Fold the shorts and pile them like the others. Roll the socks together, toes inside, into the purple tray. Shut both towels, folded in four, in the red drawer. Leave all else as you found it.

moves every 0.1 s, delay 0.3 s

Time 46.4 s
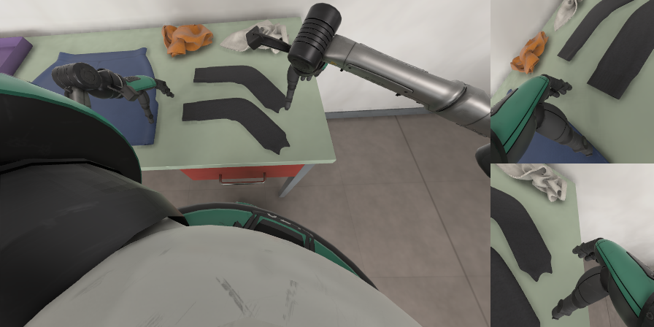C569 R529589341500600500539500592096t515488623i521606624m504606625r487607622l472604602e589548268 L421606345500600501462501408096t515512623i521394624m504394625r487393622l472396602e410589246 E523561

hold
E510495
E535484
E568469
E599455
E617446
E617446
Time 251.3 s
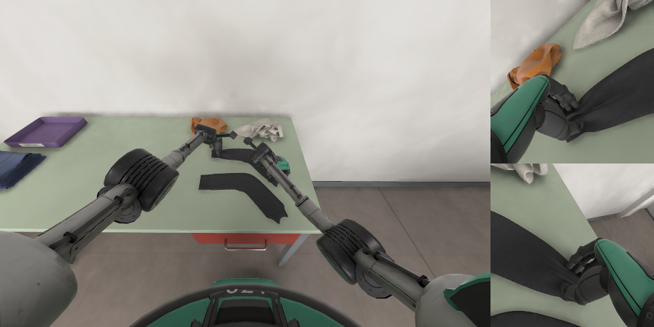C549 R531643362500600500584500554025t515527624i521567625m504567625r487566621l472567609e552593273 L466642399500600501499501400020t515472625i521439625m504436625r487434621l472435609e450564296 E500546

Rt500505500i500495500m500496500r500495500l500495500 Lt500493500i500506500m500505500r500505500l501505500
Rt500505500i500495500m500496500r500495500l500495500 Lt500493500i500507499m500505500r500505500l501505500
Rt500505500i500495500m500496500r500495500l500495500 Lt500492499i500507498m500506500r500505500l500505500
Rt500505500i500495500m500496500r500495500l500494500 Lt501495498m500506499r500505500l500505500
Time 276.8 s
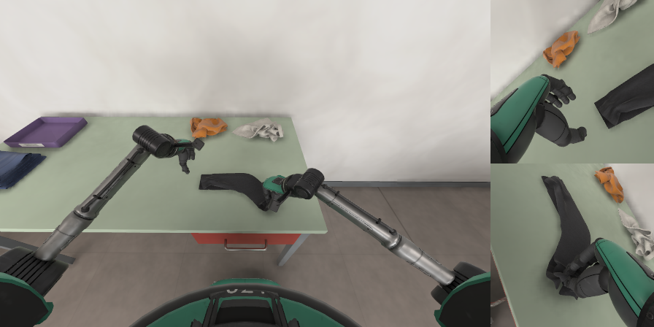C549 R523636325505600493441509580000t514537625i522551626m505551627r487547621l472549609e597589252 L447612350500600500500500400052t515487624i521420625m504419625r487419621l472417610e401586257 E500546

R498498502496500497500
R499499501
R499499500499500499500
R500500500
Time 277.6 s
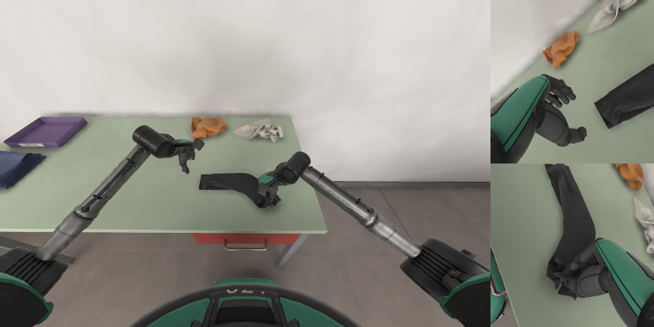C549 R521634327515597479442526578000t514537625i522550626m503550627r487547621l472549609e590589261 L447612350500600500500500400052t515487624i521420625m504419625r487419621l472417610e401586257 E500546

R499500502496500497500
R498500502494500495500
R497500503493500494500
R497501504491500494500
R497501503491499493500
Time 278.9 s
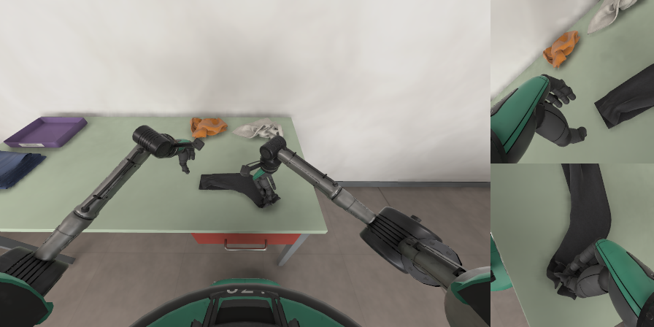C549 R520635329535580452452559564000t514537625i522550626m503550627r487547621l472549609e575586276 L447612350500600500500500400052t515487624i521420625m504419625r487419621l472417610e401586257 E500546

R498506502492500493500
R499505502493500494500e485490513
R499503501494500495500e491489511
R500502501496500497500
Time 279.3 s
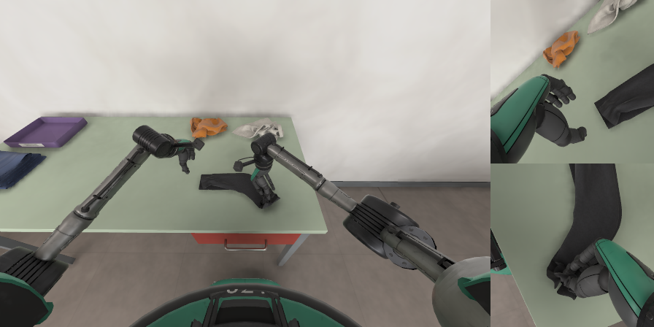C549 R520637329543569442458572555000t514537625i522550626m503550627r487547621l472549609e567584282 L447612350500600500500500400052t515487624i521420625m504419625r487419621l472417610e401586257 E500546

hold
hold
hold
R499499502506500504500t506539478i497479489m502489493r500503501l499502501
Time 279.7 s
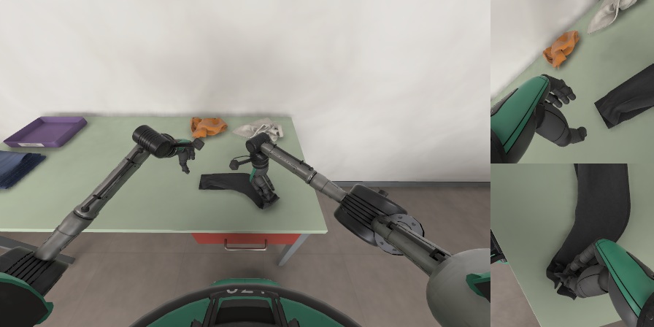C549 R520638330547562437463579549000t514537625i522550626m503549626r487547621l472549609e561580286 L447611350500600500500500400052t515487624i521420625m504419625r487419621l472417610e401586257 E500546

R497499503512500508500t503515493i499500498m501507499r499513502l497512502
R498498502514500511500t501485500i500524501m500524500r498530501l499530501
R500498501514500511500t501470501i500529500m501534501r500531500l501531499
R500498500514500511500t501467501i499524499m501526498r501518499l503521498
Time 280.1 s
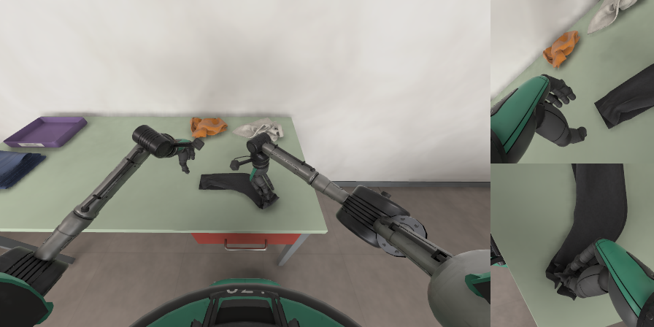C549 R519638331545567441460574554000t514538624i521551626m503550626r487549622l471551610e563580285 L447611350500600500500500400052t515487624i521420625m504419625r487419621l472417610e401586257 E500546

R499498499514500511500t500483499i499514498m501512498r501510498l502509498
R500498500513500511500t500496499i500506499m500505498r501504499e525504482
R500499500512500510500i500502500m500502500
R499499501510500508500m500500501
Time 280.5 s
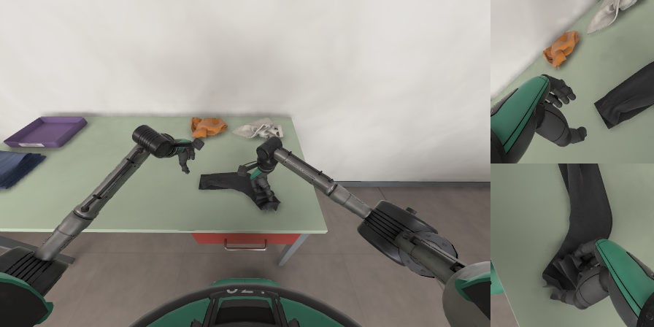C549 R518638332534582454451557566050t515514625i521578626m504580626r487580623l471583610e573584279 L447611350500600500500500400052t515487624i521420625m504419625r487419621l472417610e401586257 E500546

R499500501508501506500m500499501
R499499502506501505500
R499500501505500504500
R498499502505500503500
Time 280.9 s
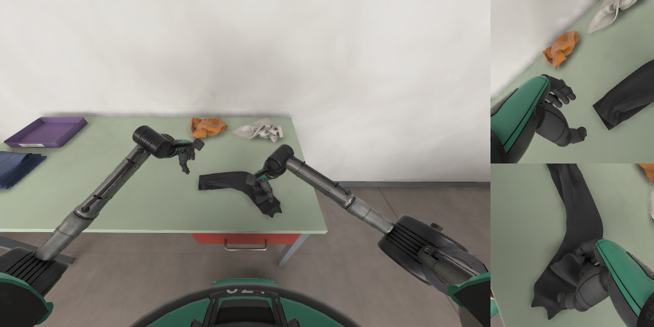C549 R517638333521593472444535575059t515510624i521584625m504585625r488584622l472585609e582586272 L447612350500600500500500400052t515487624i521420625m504419625r487419621l472417610e401586257 E500546

R499500501504500503500
R499500502504500503500
R498500502503500503500
R498500502503500503500
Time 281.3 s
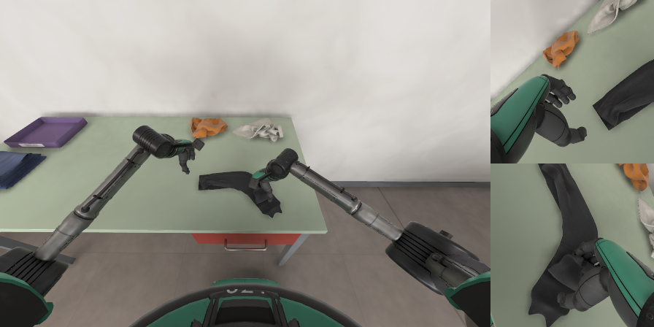C549 R517638334516596479443527577059t515510624i521583625m504584625r488584622l472585609e585587268 L447612350500600500500500400052t515487624i521420625m504419625r487419621l472417610e401586257 E500546

R498500502503500502500
R499500502503500502500
R498500502502500502500
R499500502502500502500
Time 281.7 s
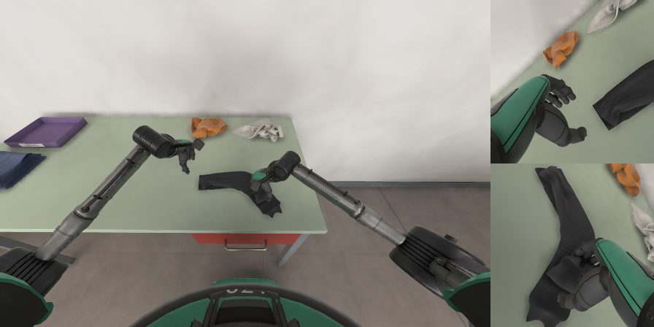C549 R516638335512598483442521578059t515510624i521583625m504584625r488584622l472585609e586588267 L447612350500600500500500400052t515487624i521420625m504419625r487419621l472417610e401586257 E500546

R498500502502500501500
R498500502502500501500
R498500502502500501500
hold
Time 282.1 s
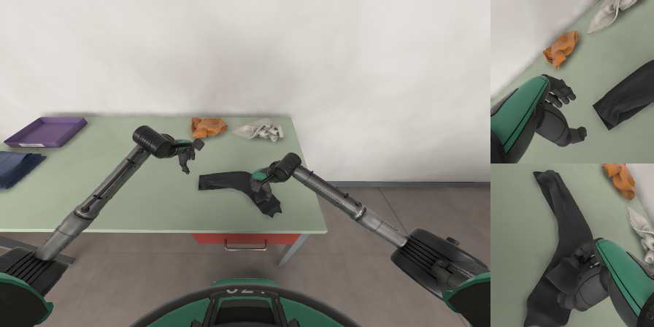C549 R515639336510599486441517579059t515510624i521583625m504584625r488584622l472585609e587588266 L447612350500600500500500400052t515487624i521420625m504419625r487419621l472417610e401586257 E500546

R500500500
hold
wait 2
R499495501501500502500t500495501i500505501m500505500r500506500l501503500
R499490502503500503500t500490501i500511501m500510500r500511500l501507499
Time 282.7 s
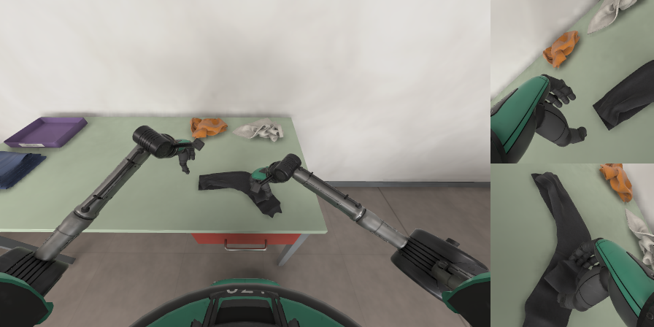C549 R514639337509599489441514579059t515510624i521583625m504584625r488584622l472585609e587588265 L447612350500600500500500400052t515487624i521420625m504419625r487419621l472417610e401586257 E500546

R499487501505500504500t500487500i500513500m500513500r500513500l501509497
R501487499506500504500l500508497
R504490494507500505500l499505498
R509494488507500505500l499505498
R512497483506500505500
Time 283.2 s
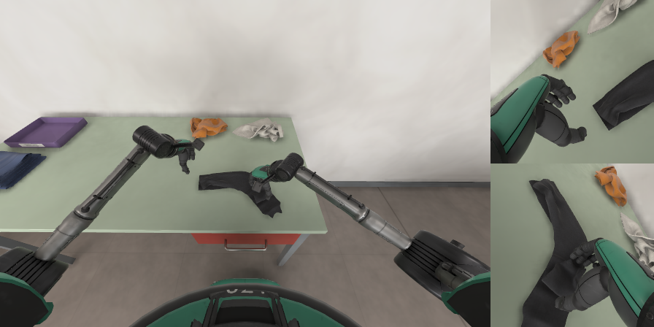C549 R514636337505600493440509580079t515500625i521594626m504594626r488594622l473593608e589588264 L447612350500600500500500400052t515487624i521420625m504419625r487419621l472417610e401586257 E500546

R514499482506500505500
R512503483505500505500
R510506486504500504500
R507510489504500503500
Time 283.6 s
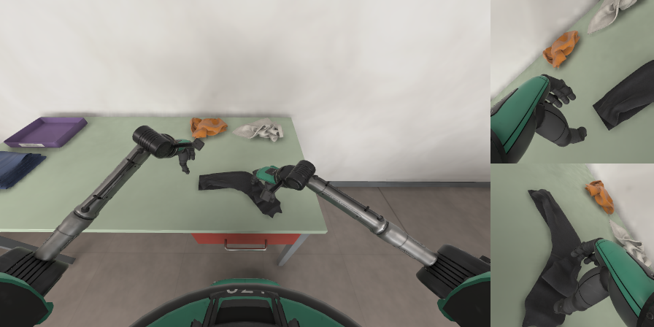C549 R516632335499600502440498580087t515496624i521598626m504598626r488598622l472598606e596587256 L447612350500600500500500400052t515487624i521420625m504419625r487419621l472417610e401586257 E500546

R506513492503500502500
R504512494502500502500
R503510496502500501500
hold
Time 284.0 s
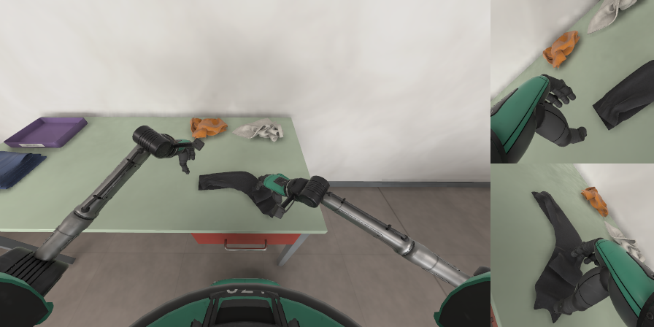C549 R521635328492599510441487579087t515496624i521598626m504598626r488598622l472599605e602585247 L447612350500600500500500400052t515487624i521420625m504419625r487419621l472417610e401586257 E500546

hold
R500500500
hold
hold
